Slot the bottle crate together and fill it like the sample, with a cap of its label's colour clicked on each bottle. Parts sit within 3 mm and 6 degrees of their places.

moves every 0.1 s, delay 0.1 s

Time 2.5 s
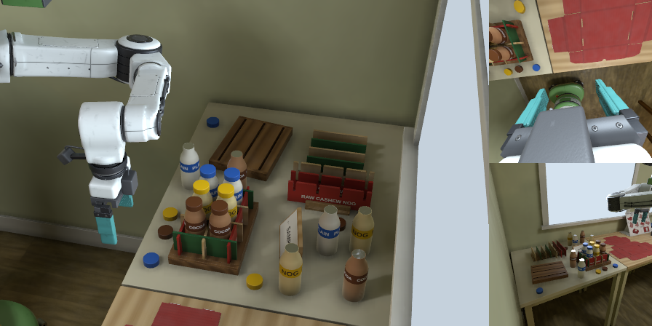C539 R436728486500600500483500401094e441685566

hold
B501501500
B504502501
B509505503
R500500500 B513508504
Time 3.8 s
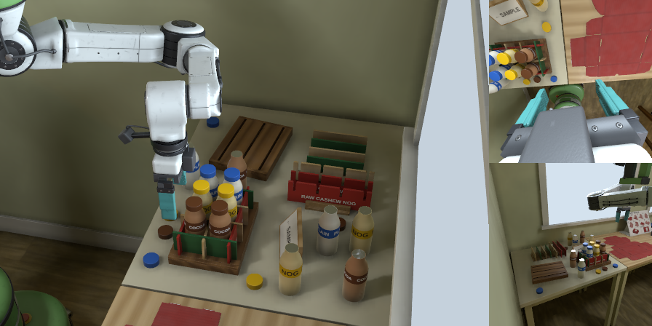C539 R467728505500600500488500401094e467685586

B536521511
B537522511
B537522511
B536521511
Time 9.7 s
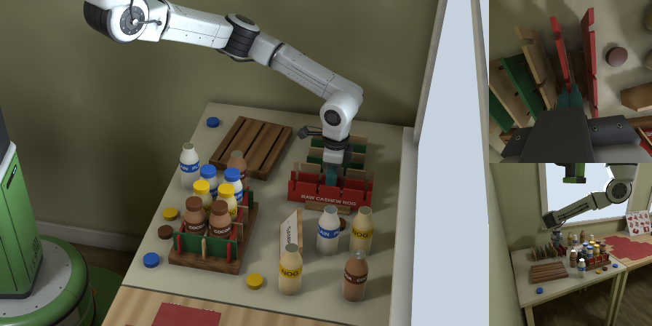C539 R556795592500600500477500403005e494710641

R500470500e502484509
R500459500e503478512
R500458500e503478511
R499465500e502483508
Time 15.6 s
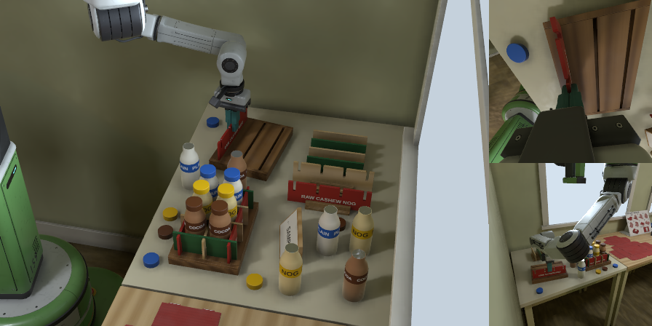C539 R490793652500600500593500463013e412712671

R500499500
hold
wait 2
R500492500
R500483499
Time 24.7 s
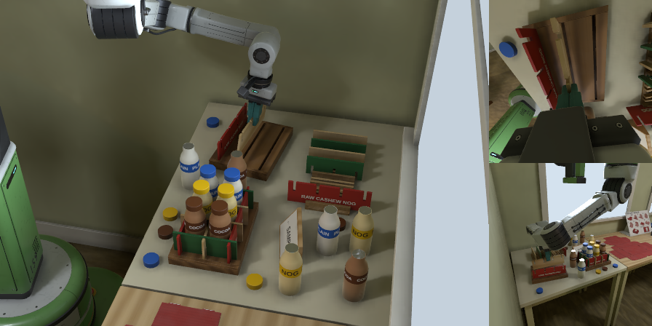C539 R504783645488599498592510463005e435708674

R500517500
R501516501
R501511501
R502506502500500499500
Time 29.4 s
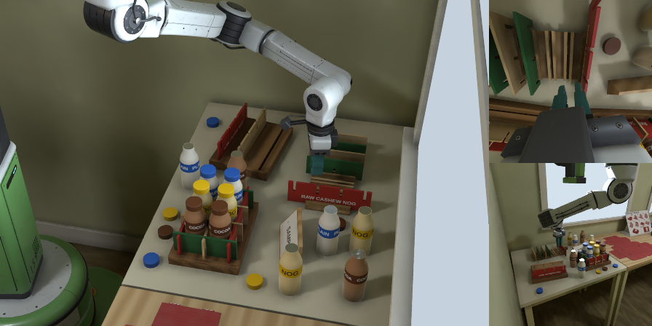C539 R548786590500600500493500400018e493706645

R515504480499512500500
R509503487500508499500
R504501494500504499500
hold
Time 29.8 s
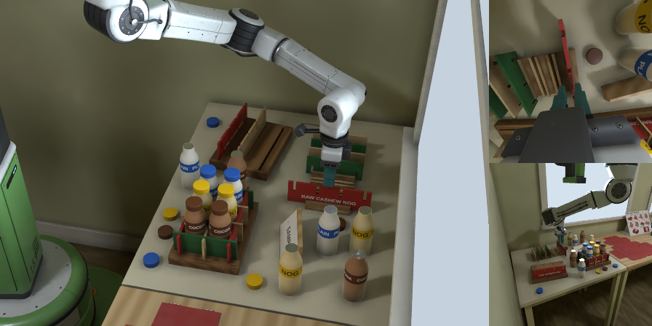C539 R553787582500600500477500403018e497706639

R500499501500500500500
R500499500
R500501500
R500510500
R500518500
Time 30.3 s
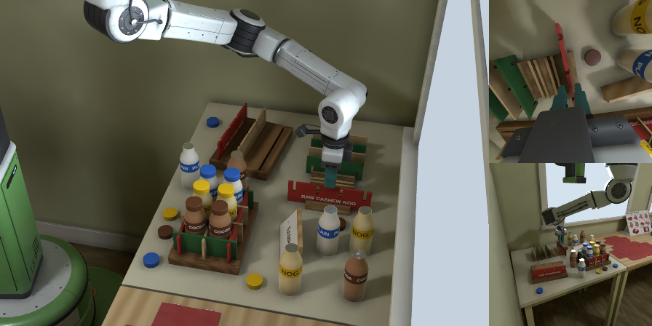C539 R554788582500600500477500403018e497707638

R500520500
R500517500
R499510500
hold
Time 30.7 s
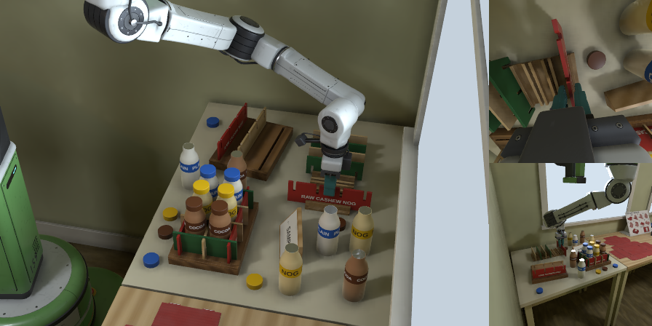C539 R553796582500600500477500403018e496711636

hold
R500500500500500500482
hold
hold
hold
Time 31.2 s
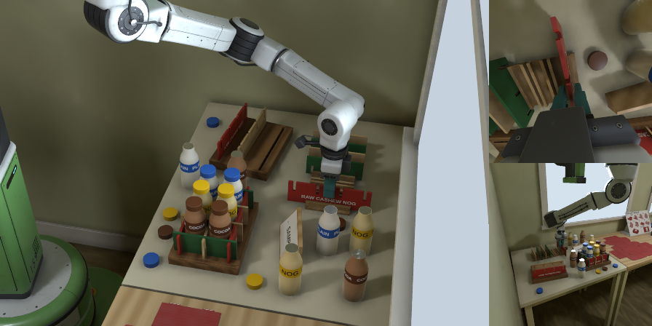C539 R554796583500600500477500403016e496711636

hold
hold
R500498500e503496500
R500492500
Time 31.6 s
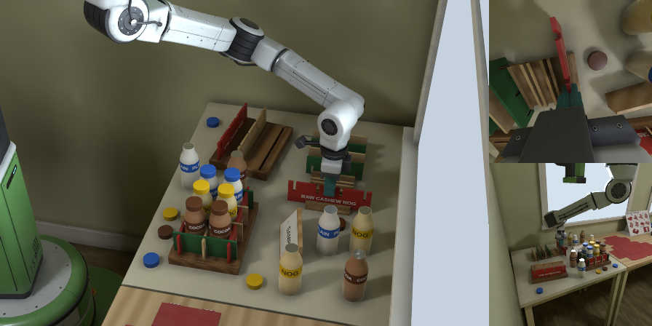C539 R554796583500600500477500403005e497710636

R500483500
R500470500
R500459500
R500458500e504478510
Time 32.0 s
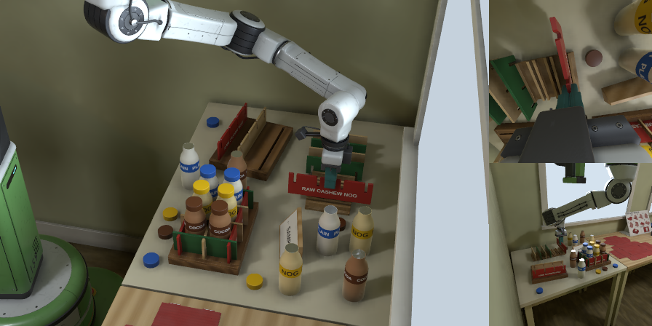C539 R554784582500600500477500403005e497705640

R500464500e504480508
R499476500
R499486500
R500494500
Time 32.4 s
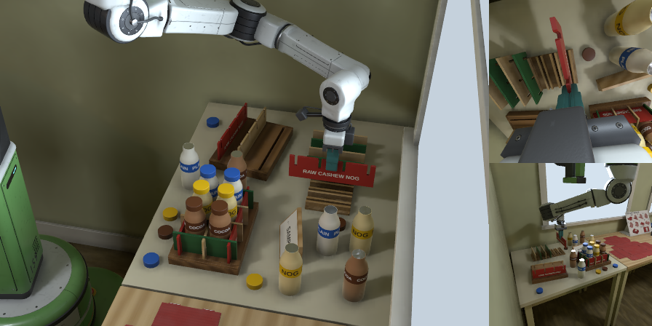C539 R553773583500600500477500403005e498699642

hold
hold
R498499503500497500500
R495499508500494500500
R491499515500490501500
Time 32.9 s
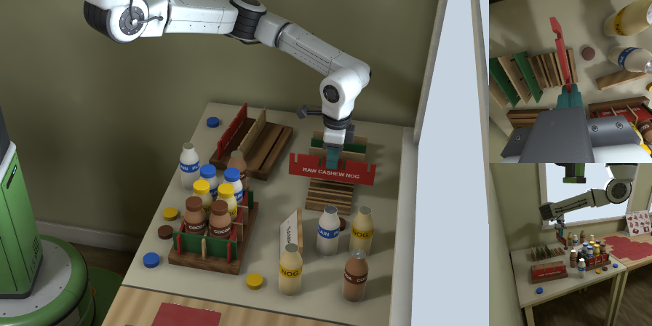C539 R553773583500600500480500402005e497699644

R487498520500486502500
R485498523500483502500
R484498525500482502500e482500519
R484498525500482502500
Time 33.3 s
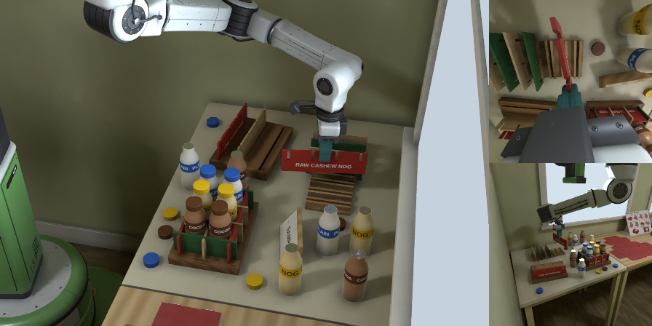C539 R548772592498600499501499400005e490700651

R484497525500482502500
R484498525501482502500
R484498526501482502500
R484498525501482502500
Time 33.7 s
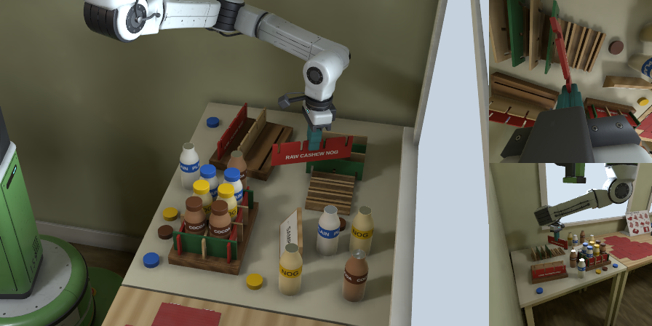C539 R541771603495600499528500404005e481701659

R484497525500482502500e479499515
R485497525500482502500
R485498526501482502500
R484499525501482502500
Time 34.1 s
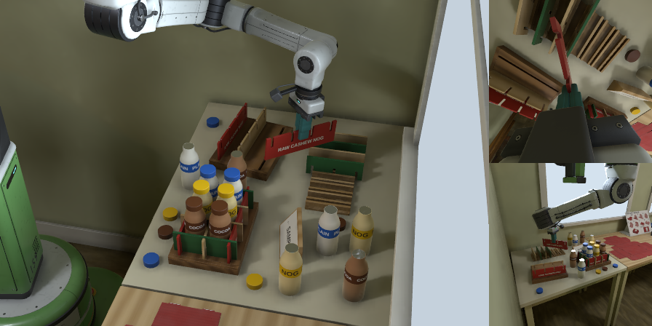C539 R535771614493600498552502415005e472701665

R484500525501482502500
R484504525502482503500
R484509525502482503500
R484515525502482502500e478506507
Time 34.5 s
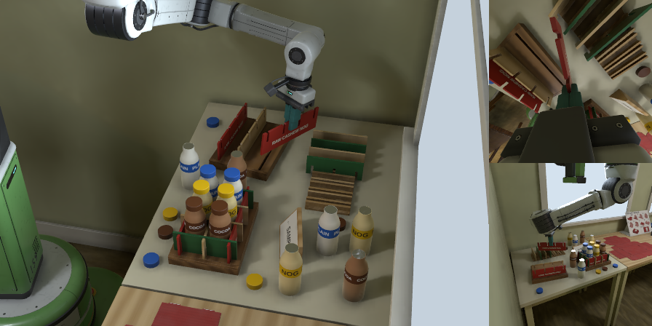C539 R528772625490600498573506432005e462703669

R484519525502482502500e478507506
R485520524501483502500e479508504
R486518522501484502500
R490513517502488501500
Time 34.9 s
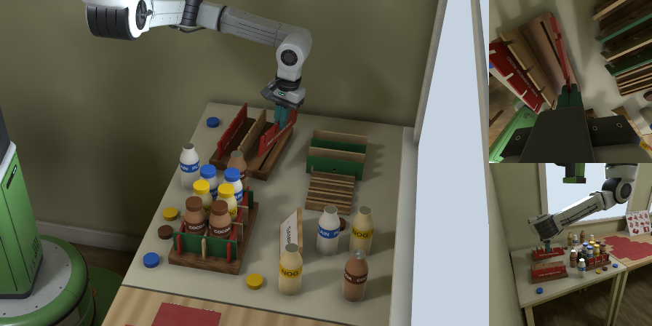C539 R521780635488599497588509453005e453707671

R493509511501492501500
R496504505
R499501502500499500500
hold
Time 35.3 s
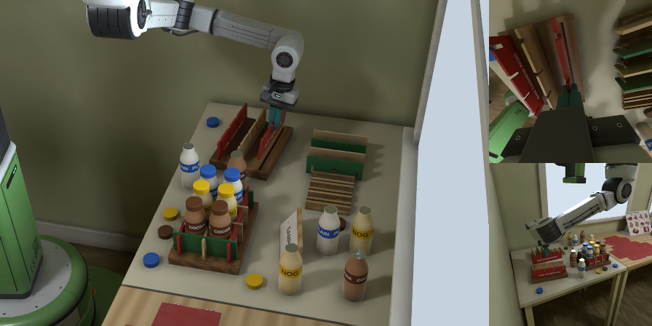C539 R519783640487599497592511462005e451708671

hold
R500509500
R500518500
R500518500
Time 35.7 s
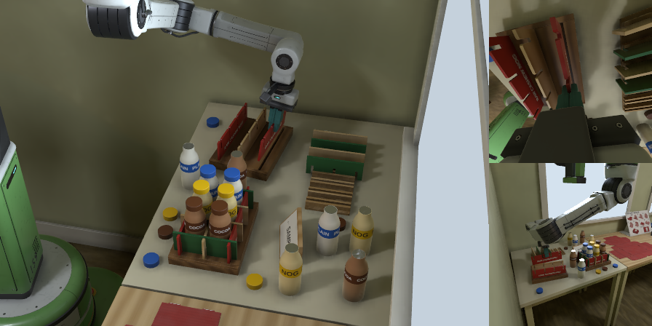C539 R519787640487599497592511462005e451710670

R501511500501500499500
R502505502500499498500
R503503503499500498500
R502503505499500496500
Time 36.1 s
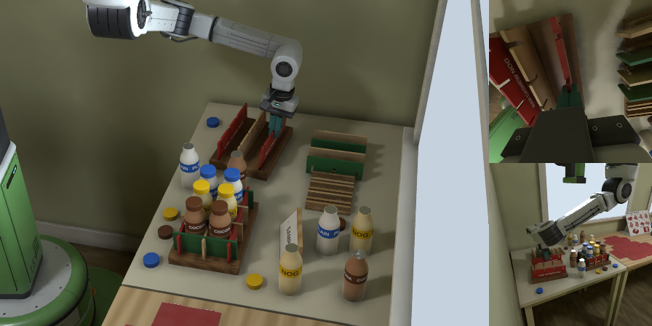C539 R520790640489599497592509463005e451712669

R500504504500500493500
R498505502501500492500
R498506501502500493500
R499507500503500495500
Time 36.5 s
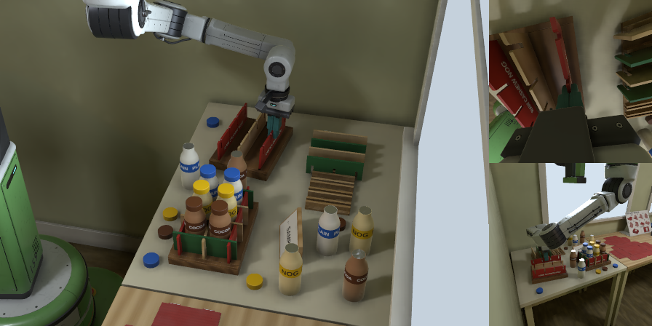C539 R519792641498600497593501463005e444714669

R500507499
R500505500501500499500
hold
hold
R500502500500500500513
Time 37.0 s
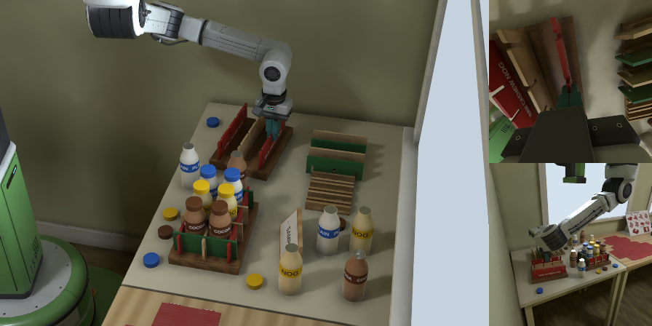C539 R519793641500600500593500463005e444714669

R500500501e501497502
R500499501
hold
hold
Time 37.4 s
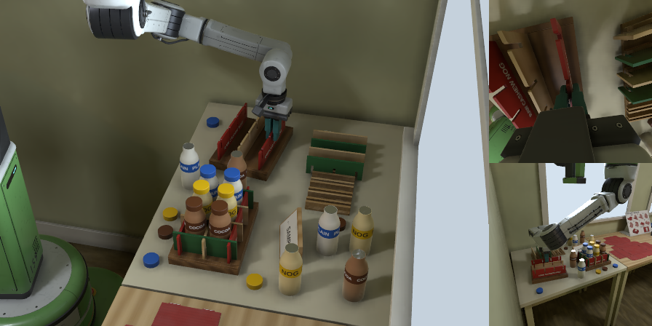C539 R519793641500600500593500463018e444713670

R500500499
hold
hold
hold
R500491501
